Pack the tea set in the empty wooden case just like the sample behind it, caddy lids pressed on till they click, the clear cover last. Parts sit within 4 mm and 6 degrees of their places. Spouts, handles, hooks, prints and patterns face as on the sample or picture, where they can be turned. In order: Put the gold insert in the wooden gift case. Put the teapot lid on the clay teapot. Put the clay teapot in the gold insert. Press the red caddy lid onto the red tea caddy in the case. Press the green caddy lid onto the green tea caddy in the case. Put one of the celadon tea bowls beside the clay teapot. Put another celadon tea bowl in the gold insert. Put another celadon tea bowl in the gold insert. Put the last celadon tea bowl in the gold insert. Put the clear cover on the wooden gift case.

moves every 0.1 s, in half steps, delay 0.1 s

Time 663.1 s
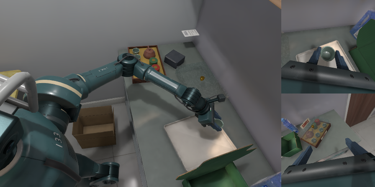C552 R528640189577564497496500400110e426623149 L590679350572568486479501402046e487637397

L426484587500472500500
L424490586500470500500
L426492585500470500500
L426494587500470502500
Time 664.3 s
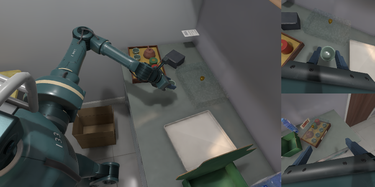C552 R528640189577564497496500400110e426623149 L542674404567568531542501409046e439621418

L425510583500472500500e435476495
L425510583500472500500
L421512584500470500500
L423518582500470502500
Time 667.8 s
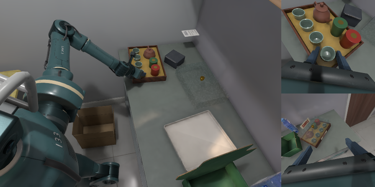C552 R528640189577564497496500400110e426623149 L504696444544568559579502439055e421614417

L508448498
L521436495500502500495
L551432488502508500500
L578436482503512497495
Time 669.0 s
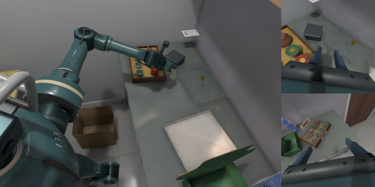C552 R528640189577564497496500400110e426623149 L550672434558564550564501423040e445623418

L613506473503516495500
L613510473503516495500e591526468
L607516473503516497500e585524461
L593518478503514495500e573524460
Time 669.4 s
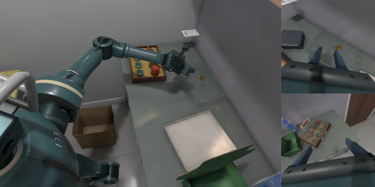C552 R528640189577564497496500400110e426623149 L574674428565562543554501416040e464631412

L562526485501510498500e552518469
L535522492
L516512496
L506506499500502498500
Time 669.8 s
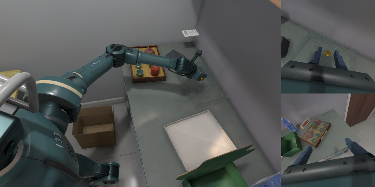C552 R528641189577564497496500400110e426623149 L588678424569561539548501412040e476635406

L502504501
hold
hold
hold
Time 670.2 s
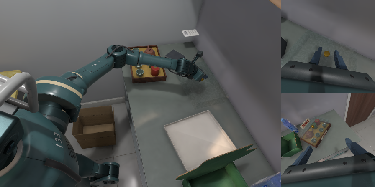C552 R528640189577564497496500400110e426623149 L589679424570560538547501412040e477635405

L508510506
L517522510
L516538508
L509544504
L504538501
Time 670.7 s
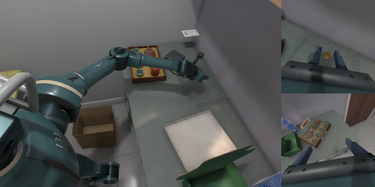C552 R528640189577564497496500400110e426623149 L592683426570560538547501412040e480637403

L502526500
L500514500
hold
hold
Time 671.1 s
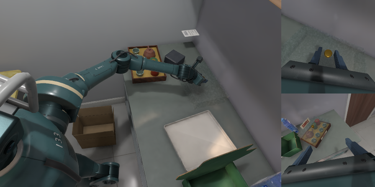C552 R528640189577564497496500400110e426623149 L592689426570560538547501412040e481639401

L500502500500500502460
hold
hold
hold
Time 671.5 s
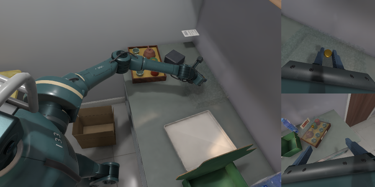C552 R528640189577564497496500400110e426623149 L592689426570560539547502412024e481639401

hold
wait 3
L500486500
L499466502
L495430505
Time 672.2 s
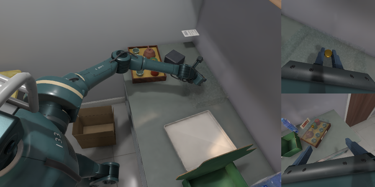C552 R528640189577564497496500400110e426623149 L592688426569561538547502412023e481639401

L489404507500502498500
L476394512
L464394521500502498500
L449400528501502498500
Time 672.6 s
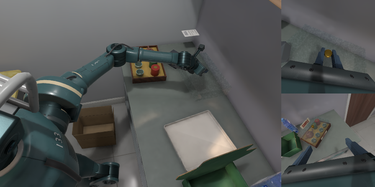C552 R528640189577564497496500400110e426623149 L589670428569562537547501411023e477633406

L438408535501504498500
L430422541
L423432547500504498500
L415442549
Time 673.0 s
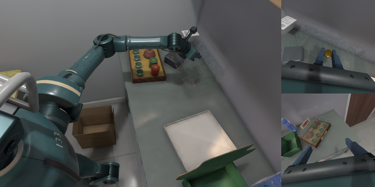C552 R528640189577564497496500400110e426623149 L575653435571561536544501410023e464627413

L410454552500504498500
L408466553500504500500
L406474555502504500500
L406482553502504500500
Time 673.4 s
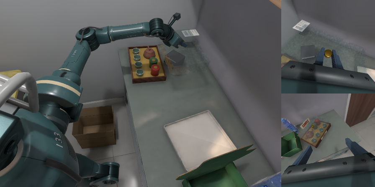C552 R528640189577564497496500400110e426623149 L556644446572561533541501409023e446623418

L404492556500504498500e412490502
L404502556500504500500
L406512553
L408524553500502500500
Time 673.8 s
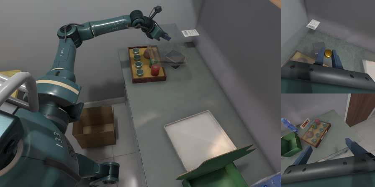C552 R528640189577564497496500400110e426623149 L536644457573561530538501407023e428620418

L412536552500504500500
L422550545
L435562536500502500500e458518489
L458562522
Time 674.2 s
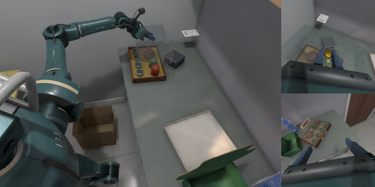C552 R528640189577564497496500400110e426623149 L519653467574561529535501406023e414619415

L477554514
L493534504
L498518500
L500506498
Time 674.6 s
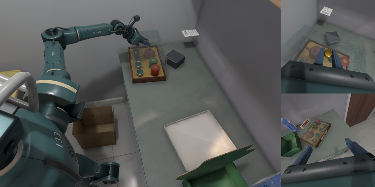C552 R528640189577564497496500400110e426623149 L514664470574561528535500406023e411622415

L500502498
L500498498
hold
hold
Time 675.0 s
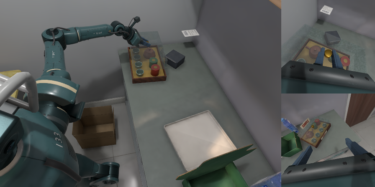C552 R528640189577564497496500400110e426623149 L514665470574561528535500406023e411622415

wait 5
L500510500502500500500
L500524500504500499500
L500532500
L500530498
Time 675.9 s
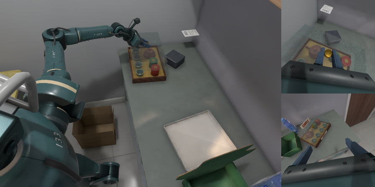C552 R528640189577564497496500400110e426623149 L514668470574561529535502406023e411623415

L500528498
L500530498
L498530500
L498528500e504512501
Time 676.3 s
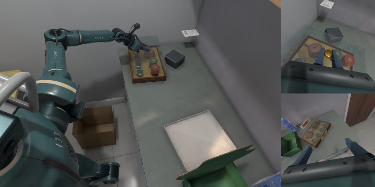C552 R528640189577564497496500400110e426623149 L514675470574560529535502406023e413624415

L498522500e504514501
L500516498
hold
hold
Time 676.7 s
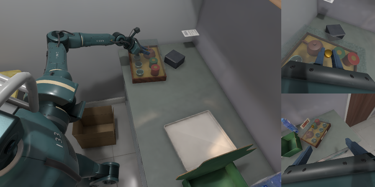C552 R528640189577564497496500400110e426623149 L514681470574560529535502406023e414626415

L500496500
hold
L500498500500500500514
hold
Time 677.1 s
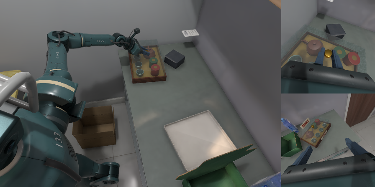C552 R528640189577564497496500400110e426623149 L514681470574561529535502406024e414626415

L498502499
L498504500500500500500
hold
hold
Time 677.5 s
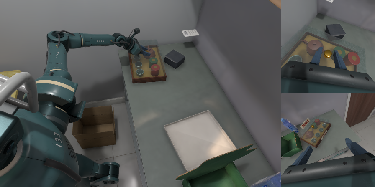C552 R528640189577564497496500400110e426623149 L514681470574560529535502406037e414626415

hold
hold
hold
L500502500
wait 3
L500488500
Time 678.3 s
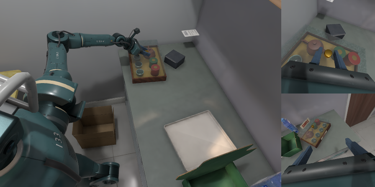C552 R528640189577564497496500400110e426623149 L514681470574560529535502406037e414626415

L500474500500500500540
L498458499500500500540
L493446497500500500538
L477434491
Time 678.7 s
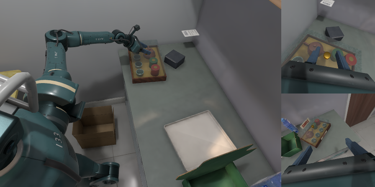C552 R528640189577564497496500400110e426623149 L514675470574560529535502406056e413625415

L459428485e450484481
L440432479e434492473
L430442475
L430456473
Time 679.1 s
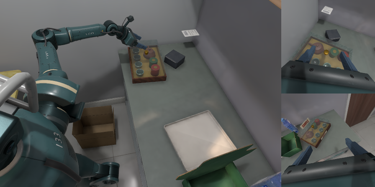C552 R528640189577564497496500400110e426623149 L504660466574560529535502407081e403621411

L435470476
L450480481
L466488487
L484496493
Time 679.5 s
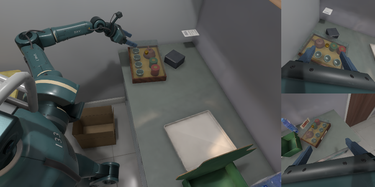C552 R528640189577564497496500400110e426623149 L492654462574560529535502406081e390620404

hold
hold
hold
hold
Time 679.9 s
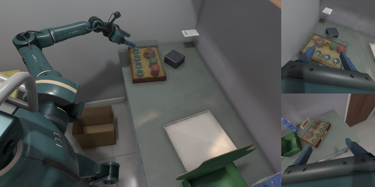C552 R528640189577564497496500400110e426623149 L491654461574560529535502406081e389620403

hold
hold
hold
hold
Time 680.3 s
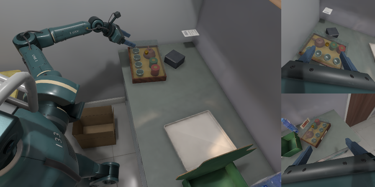C552 R528640189577564497496500400110e426623149 L491654461574560529535502406081e389620403

hold
hold
hold
hold
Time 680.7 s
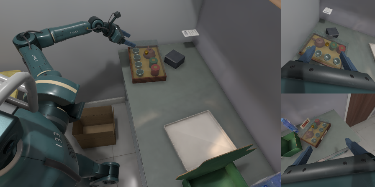C552 R528640189577564497496500400110e426623149 L491654461574560529535502406081e389620403

done
